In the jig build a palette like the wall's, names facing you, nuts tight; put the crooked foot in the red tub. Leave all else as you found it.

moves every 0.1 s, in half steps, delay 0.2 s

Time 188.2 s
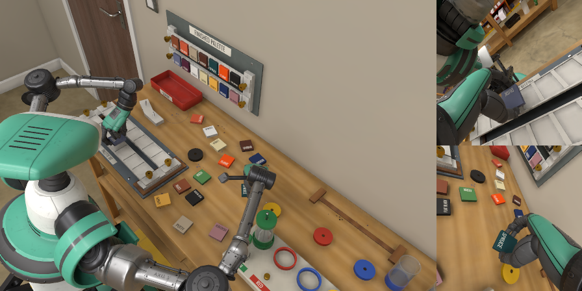C547 R520740428500600500501500600042t516519625i523576625m506575625r490542556l478542551e487696330 L398739488500600500574500567045t515483624i523422625m507422625r490457556l478458551e336695511

B500562500
B500559500
B500553499
Rt501522495i499488498 B500544499
B500534500
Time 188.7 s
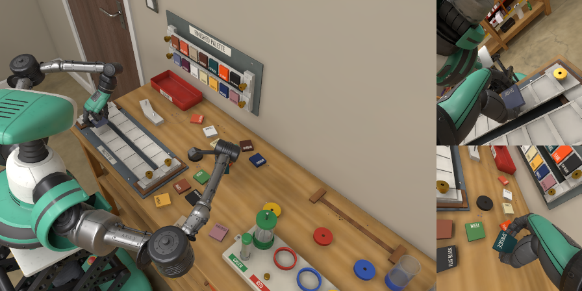C547 R498740451500600499501501600042t516519624i523576625m506575625r490542556l478542551e466695352 L377739512500600500574500567045t515483624i523422625m507422625r490457556l478458551e315695534

B500523500
B500511500
hold
hold
hold
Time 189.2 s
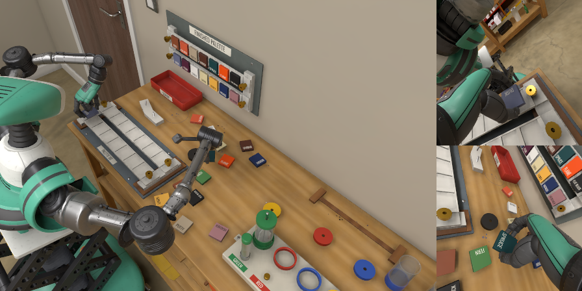C547 R489740461500600499501501600042t516519625i523576625m506576625r490542556l478542551e459695360 L368739522500600500574500567045t515483624i523422625m507422625r490457556l478458551e308695541

hold
hold
R478498510500494500500t500522495 L496508498
R454500519500486500500 L494516492
R428500531500476500500 L494520494
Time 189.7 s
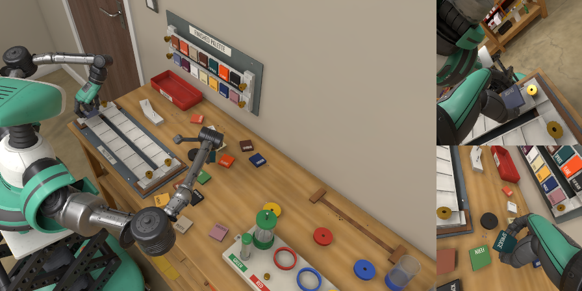C547 R488740461500600500500500600042t515519624i523576625m506576625r490542556l478542551e459695360 L368740521500600500574500567045t515483624i523422625m507422625r490457556l478458551e308695541

R415500541500472500500 L496518498
R405500546500468500500e511490532 L498520500
R403500546500468500500e511484536 L498522500
R403498546500468502500e509484542 L500516500
R403500544500468502500e511486548
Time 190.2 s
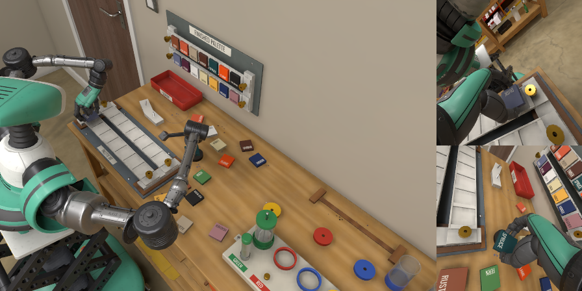C547 R470740470500600499478501598042t514519624i523576625m506576625r490542556l478542551e461693366 L367744520500600500574500567045t515483624i523422625m507422625r490457556l478458551e307697541

R403500544500468502500e509488552
R401498546502468500500e509486558
R403498546502468500500
R403500544500470500500
R409500543500470502500
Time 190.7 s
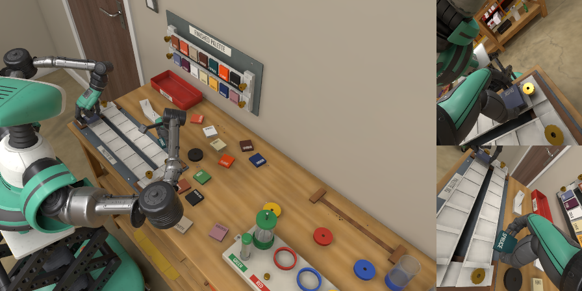C547 R445740482501600500451501587042t514519624i523576625m506576625r490542556l478542551e463690381 L367746520500600500574500567045t515483624i523422625m507422625r490457556l478458551e307698542

R417502539500472502500e499496566
R442512527502482502500e497496546
R470524512502492500500
R490528504
R496526500500498500500
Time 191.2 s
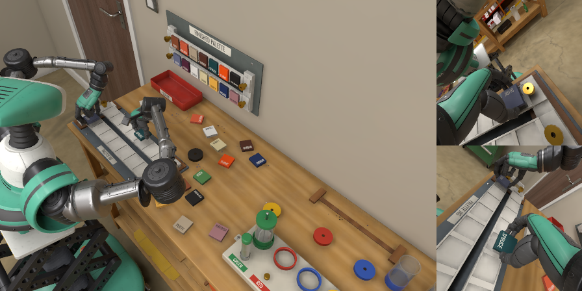C547 R425742491500600500434500575042t514519624i523576625m506576625r490542556l478542551e463689394 L367746520500600500574500567045t515483624i523422625m507422625r490457556l478458551e307697541

R500514500
hold
L498498500
R500500498
hold
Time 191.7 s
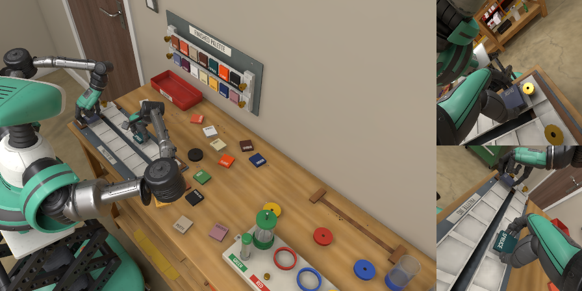C547 R424746491500600500433500574042t514519624i523576625m506576625r490542556l478542551e463691395 L367746520500600500574500567045t515483624i523422625m507422625r490457556l478458551e307698541

hold
L502500498
hold
R502500498
hold
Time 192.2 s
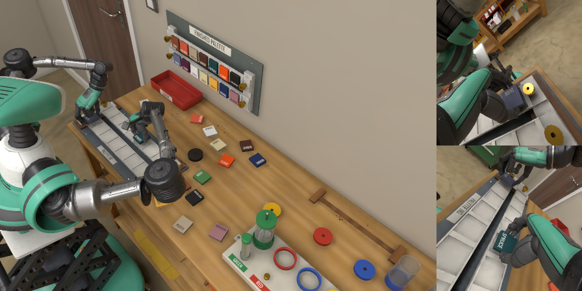C547 R424746491500600500433500574042t514519624i523576625m506576625r490542556l478542551e463691395 L367746520500600500574500567045t515483624i523422625m507422625r490457556l478458551e308698542

hold
hold
R500502498500502502500 L502502502
R500504496498502504500 L506506504498500502500
R500508496 L506508502
R500508498 L502508500
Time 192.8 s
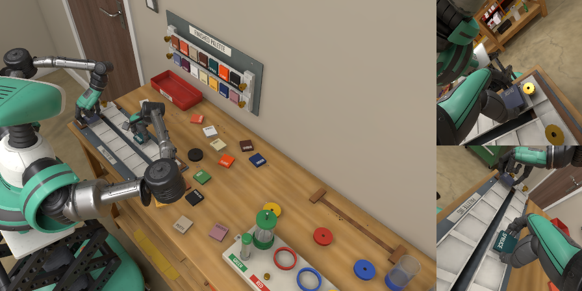C547 R425747491499600500433500574042t514519624i523576625m506576625r490542556l478542551e463691394 L368746520500600500574500567045t515483624i523422625m507422625r490457556l478458551e308698542

R500506498 L500506500
R498504498t502516497i500491499m500492498 L498506500t502483497i500508499m499508499
R498506500t501506499i500497499m500497499 Lt501494500i500503500m500503500
R500506500t500499500i500501500m500501500 L500504500t500501500i500499500m500499500
Rt500499500m500501500 L500504500t500501500
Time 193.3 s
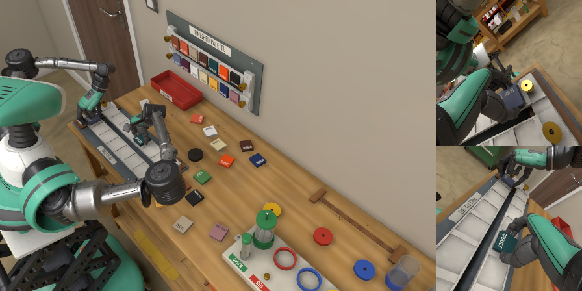C547 R425748490498600499433500574042t515519624i524576626m506576625r490542556l478542551e464692394 L368748520499600499574501567046t515483624i524422625m506422625r490457556l478458551e309698542

Rt500498500i499502500m500502500 Lt500501500i500498500m500498500
Rt500498500i500502500m500502500 Lt500501500i500497500m500497500
Rt500493500i500505500m500505500r500499501l500499501 Lt500505500i500495500m500493501r500501501l500501501
Ri500503500m500506500r500497503 Lt499506500i500497500m500492501r500501502
Rt500493500i500502500m500506500r500498506l501498505 Lm500497500r500502506l501502505
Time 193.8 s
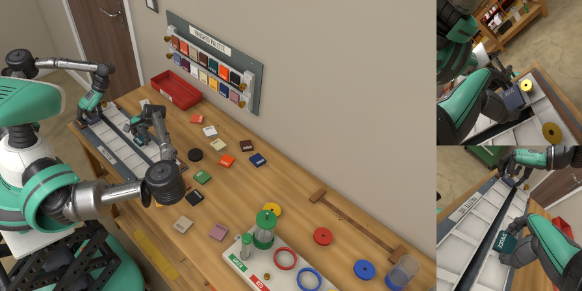C547 R425749490499600499433500574047t515517624i523579625m506579625r490542556l478542551e464692394 L368749520499600499574501567052t515486625i524419626m507420625r490457556l478458551e309699542

R500498500t500498500 L502496500t500501500m500501500r500501504l501501503
R506478500500504500500t500501500m500504501l500499503 L508478500500494500500r501502504l501501506
R518460498500508500500r500500505l500500505 L522460498500486500500r500502503
R552466491500522500500m500497500r500500502l500500502e497480468 L554466495500464500500t500499500r500501503l500501504
R584484485500538500500r500500502l500500502e499490452 L586486493500444500500r500500502
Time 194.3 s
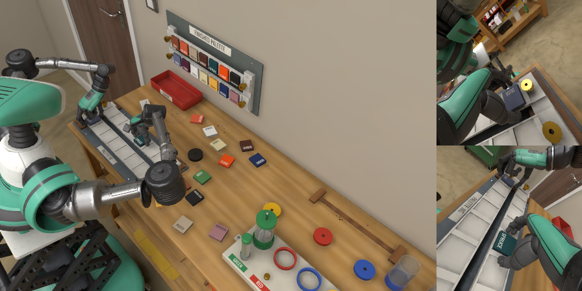C547 R425746491498600499435500576057t515511624i523581625m506585625r490540562l478539556e464691393 L369746521499600499572501569059t515491625i524416626m507416625r490460562l479461557e310697542

R606496482500546500500r500500501l500500501e497498444 L608500490500430500500e554492501
R610500482500548500500e497504448 L618502490502424500500r500499501e554494499
R610498482500548498500e499498456 L620500490502420500500r500499501e550490495
R606500482500548498500t500499500i500501500e495498462 L618500490502418498500r500499501e546494495
R606498482500546498500e496496470 L618498490502418498500r500500501e542492493
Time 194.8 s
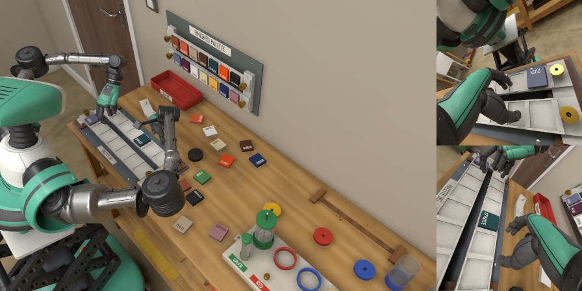C547 R448743487498600500464499593055t515512624i523581625m506582625r491540566l478539559e463690381 L393743518499600499527501596059t515490625i524416626m507416625r490460565l478461560e324695542

R606502480500546498500 L620500490502420498500e542496493
R608498482500548498500 L622500490502420498500e542488489
R610500482500548500500m500501500 L620502490502420498500e542486487
R608494482500546498500 L620498490502420496500e548474481
R606502480498546498500 L620502490502420496500
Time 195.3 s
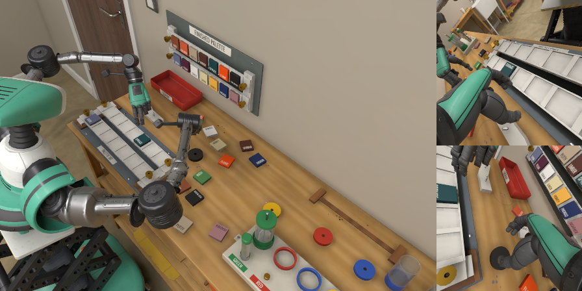C547 R476743482498600500506500600056t515511624i523582625m506582625r490540566l478539559e462690375 L424743516499600499458500591059t515490625i524416626m507416625r490460566l478461560e336692539

R608498482500548498500 L622498490502418496500
R608502482500548498500t500499500i500501500 L620500490502418498500e571458457
R608502482500548498500 L620498490502420498500e581450441
R608500482498548498500 L620498490502420498500e589456427
R608498482498548498500 L620496490502420498500e597480418
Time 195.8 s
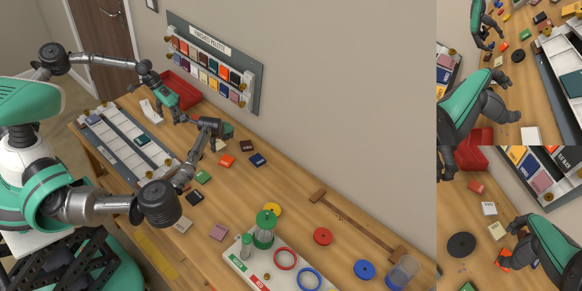C547 R504743477499600501546500589057t515511624i523583625m506583625r490540566l478539559e463689377 L454743513499600499409499541059t515490625i524416626m507416625r490460566l478461560e353684529

R604500484500546498500m500501500e502496526 L618498490504422498500e601508410
R598508484500544498500e503502550 L610504490504428498500e600534404
R588514489498538500500e503506554 L594508491504438498500e584550405
R556524493498524500500e503510542 L560520493502458498500e559554433
R522532498500512498500 L528532498502478498500e529544468
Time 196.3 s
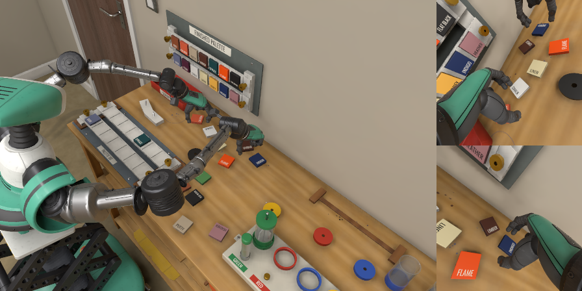C547 R531744472499600500578500563058t515510624i523583625m506584625r490540566l478539559e463689389 L483744511499600499403499477059t515490625i524416626m507416625r490460566l478461560e378687507

R502524502 L508524502
hold
hold
L500500500
hold
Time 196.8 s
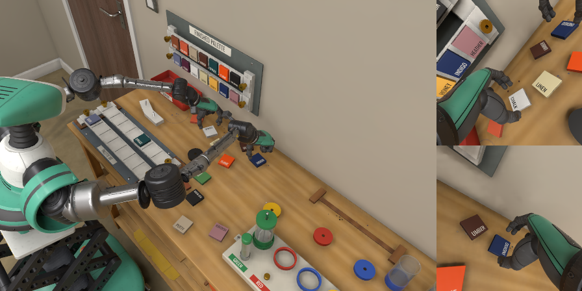C547 R536749471500600500583500556058t515510624i523583625m506584625r490540566l478539559e464691391 L489748510500600500407500463059t515490625i524416626m507416625r490460566l478461560e382693502

R500502500 L500504500
R502520498500498500500 L502522502
R504538498 L502542502500498500500e504530502
R504546498 L502548502e502538504
R502538500 L502540500e498532504
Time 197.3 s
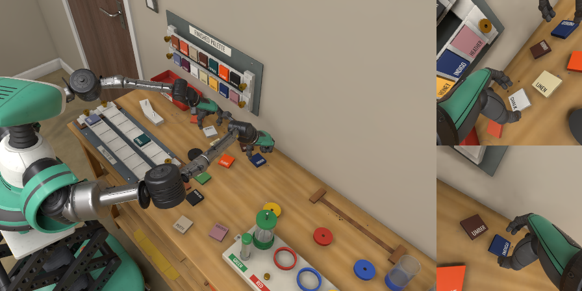C547 R536752471500600500582500557058t515510624i523583625m506584625r490540566l478539559e464693391 L490751511500600500407500463059t515490625i524416626m507416625r490460566l478461560e382696502

R498520500 L500520500e500518502
hold
L498500500
Rt500503500i500497500m500497500 Lt500498500i500503500m500503500
Rt500509500i500492500m500492500 Lt500493500i500508500m500509500
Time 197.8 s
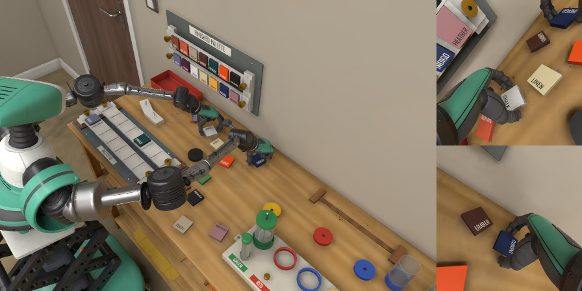C547 R536758471500600500582500557058t515510624i523583625m506584625r490540566l478539559e464695392 L490758511500600500407500462059t515490625i524416626m507416625r490460566l478461560e382701503

R500500500t500502500i500496500m500495500 L500502500t500489500i500511500m500511500
Rt501510499i500496499m500496499r500500499l501500499 Lt500491499i500504499m500504499r500500499l501500499
Rt500501500i500498500m500498500r499500500l501500500 Lt501476495i499510498m499510497r500500498l501499498
Rt500504500i500495500m500496500 Lt503464489i498516496m499516495r500500497l501499497
Rt500508499 Lt504464488i498519496m499518494r500500497
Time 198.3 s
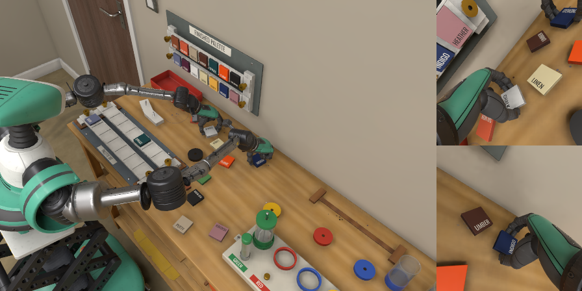C547 R536758471500600500582500557045t515518624i523577625m506578625r490540565l479539559e464695392 L490758511500600500408500462043t515482624i524424625m506424625r490460565l479461559e383701503

Rt502524494i499490498m500490497r500501498l500500498 Lt504464488i498520495m500519494r500500497l500500498
Rt504537488i499484496m499485495r500500497 Lt503467490i498519496m500518495r500500497l500500498
Ri499483496m499484495l501500497 Lt503470491i499517496m500517495r500500497l500500498
Rt503534489i498481496m499482495r500500497 Lt502474493i499514497m499514496r500500497l501499498
Rt503532490i498482496m500483495r500500497l501501498 Lt502478495i499512498m499512497r500499497l500499498
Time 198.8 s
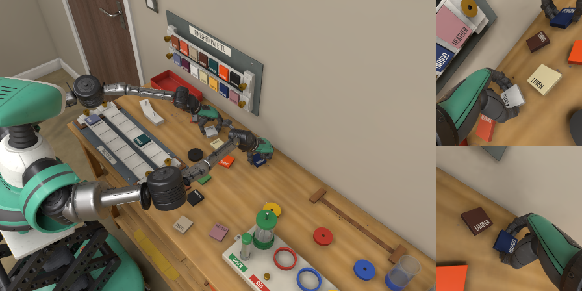C547 R536758471500600500582500557041t515520624i524576625m506576625r490540563l479539557e464695392 L490758511500600500408500462041t515481624i524425625m507425625r490460560l479460555e383701503

Rt502529492i499484497m500485496l500500498 Lt501481496i499511499m499510498l500499498
Rt502526493i499486497m500487496r500500497l500500498 Lt501483497i499510499m500509498l500500498
Rt502523495i499488498m499489497l500500498 Lt501484497r499499498l500499498
Rt501521495i499489498m499490497r500501497l500501498
Rt501519496i499490499m499491498l500501498 Lr500499499
Rt501519496 Lt501482496m500510497r500498499
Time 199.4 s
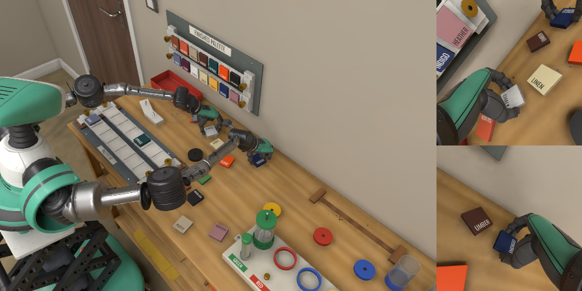C547 R536758471500600500582500557042t515519624i524575625m506576625r490540559l479540553e464695392 L490758511500600500408500462042t515482624i524425626m506425625r490459557l478459551e383701503

Rt502520496i499490498r500501499l500501499 Lt501481496i499510498
R498496500t502521496i499489498m500490498l500501499 L498498500t501480496
R496478500t502522495m500490497r500501499 L492480502t502479496i499511498e492496514
R486460502500506500500t502523495i499489498m500489497r500501499 L482460508t502478495m499511497e481490532
R454456507500518500500r500502499 L452458521500498500500e455482569
R420468511498530500500e494470474 L421468533e428476595
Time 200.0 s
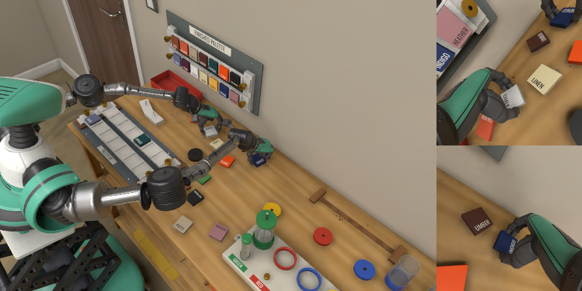C547 R536756471500600500582500557042t515519624i523575625m506575625r490542556l478542551e464693391 L489756511500600500407500462042t515482624i524425625m507425625r490457556l478458551e381700506

R400476514498536500500e494470480 L401476540500498500500e410470599
R396476518498538500500 L397476542498498500500e407468585
R396480514498538500500 L397482540498496500500e403474574
R396480516498538502500 L397480542e405476562
R396480516498540502500 L397480542500498502500
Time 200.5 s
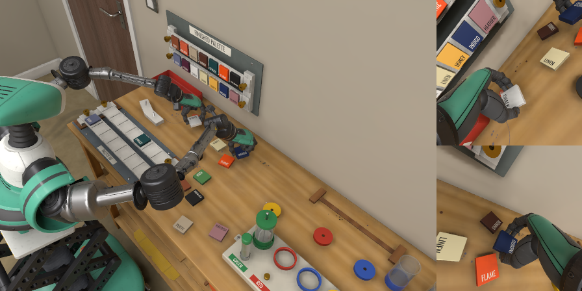C547 R515748475500600500595500532042t515519624i523575625m506575625r490543556l478542551e462684387 L468748520501600500408501460042t515482624i524425625m506425625r490457556l478458551e359693528

R396478516500540502500 L397478542
R402480516498536500500 L395480540498498502500
R412482513498532500500e485474546 L397480540498498502500
R432488511498526502500e485476538 L397480542498498502500
R454494507498518502500 L397480542500498502500
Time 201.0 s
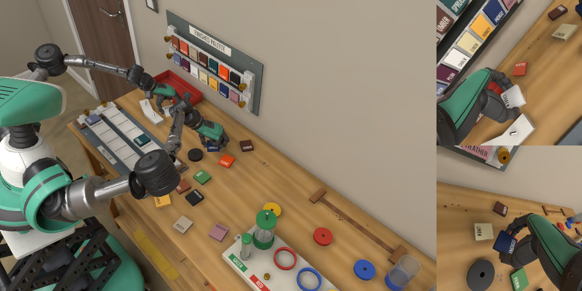C547 R490743479501600500600499499042t515519624i523575625m506575625r490543556l478542551e459677396 L442743530501600500409501458042t515482624i524425625m506425625r490457556l478458551e333690539

R476506502 L397482542500498502500e396502508
R490516502 L399480540498498502500
R498514500 L397480540498496502500
L399480542
L403480540
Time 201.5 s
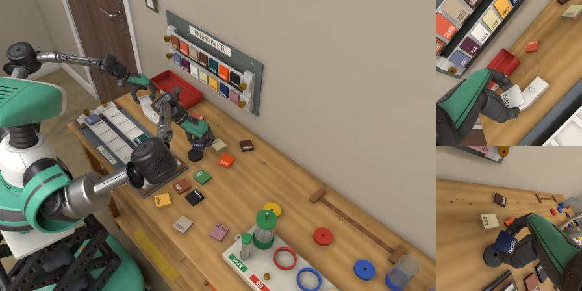C547 R481744480500600499599500489042t515519624i523575625m506575625r490543556l478542551e458676400 L416738540501600500410501456042t515482624i524425625m506425625r490457556l478458551e306693541

L411482535498498502500
L430486527
L454490517
L478494508
hold
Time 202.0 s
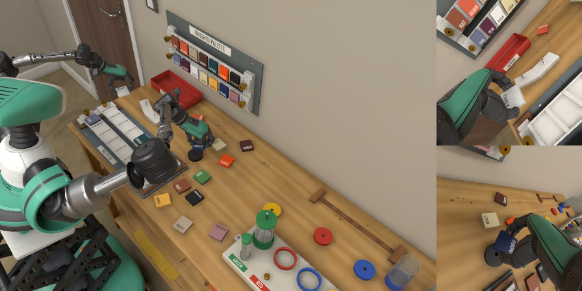C547 R481744480500600499599500489042t515519624i523575625m506575625r490543556l478542551e458676400 L394734549501600500411501454042t515482624i524425625m506425625r490457556l478458551e287699536

R500500500
hold
B499499500
B493495500
B481487501
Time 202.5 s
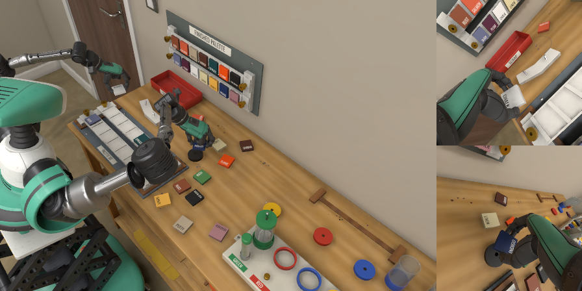C547 R481744480500600499599500489042t515519624i523575625m506575625r490543556l478542551e458676400 L393733550500600500411500454042t515482624i524425625m506425625r490457556l478458551e287699535

R498498494502500500500 B468479502
L496492488 B460474502
B460474501
L498498498502500500500 B466478501
B478485501
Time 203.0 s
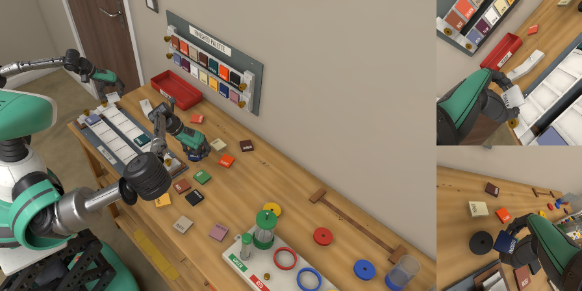C547 R476744462500600500599500489042t515519624i523575625m506575625r490543556l478542551e453676382 L387733531500600500411500454042t515482624i524425625m506425625r490457556l478458551e282699517

hold
hold
hold
hold
hold
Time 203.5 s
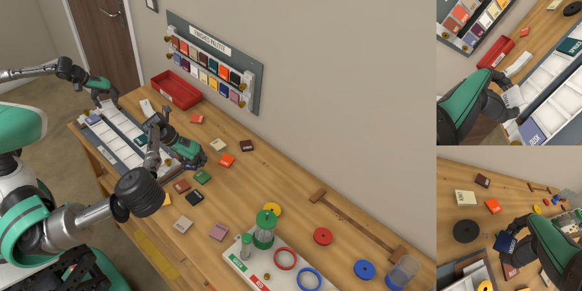C547 R475745457500600500599500490042t515519624i523575625m506575625r490543556l478542551e452676376 L386734527500600500411500454042t515482624i524425625m506425625r490457556l478458551e280699511

hold
hold
hold
hold
hold
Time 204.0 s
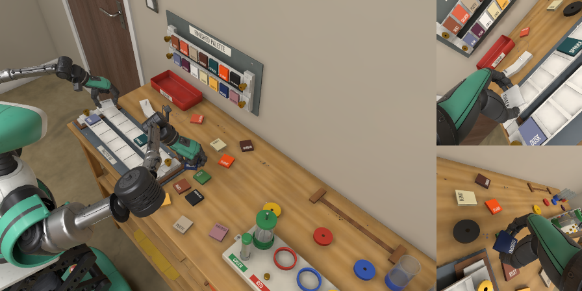C547 R475745457500600500599500490042t515519624i523575625m506575625r490543556l478542551e452676376 L386733526500600500411500454042t515482624i524425625m506425625r490457556l478458551e280699511

R488480500500504500500
R474466502500510500500
R444470509500520500500
R416488513500532500500
R400498516498538500500e473484562
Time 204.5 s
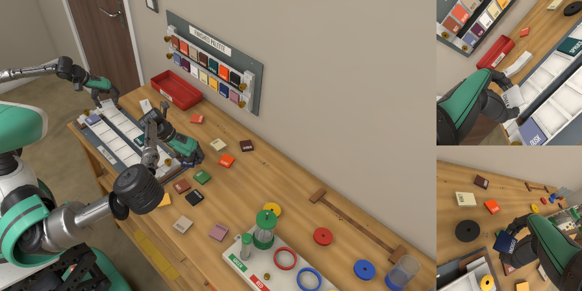C547 R469740457500600500598500482042t515519624i523575625m506575625r490543556l478542551e450674378 L386733526500600500411500454042t515482624i524425625m506425625r490457556l478458551e280699511

R398500516498540500500e467486571
R396498516500540500500e465490569
R396500516500538500500e457486569
R396500516498538500500e447480567
R396498516498540502500e447486565
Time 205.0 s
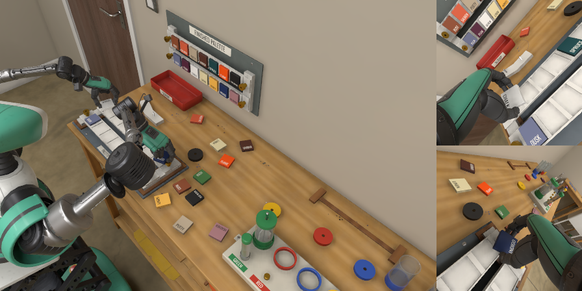C547 R443740462500600500587500451042t515519624i523575625m506575625r490543556l478542551e442671395 L386734526500600500411500454042t515482624i524425625m506425625r490457556l478458551e280699511

R400502514500538502500e449494561
R412504513500534502500e447488549
R442514509500522500500e461494535
R470522504500512500500e482504520
R490528500e498512512
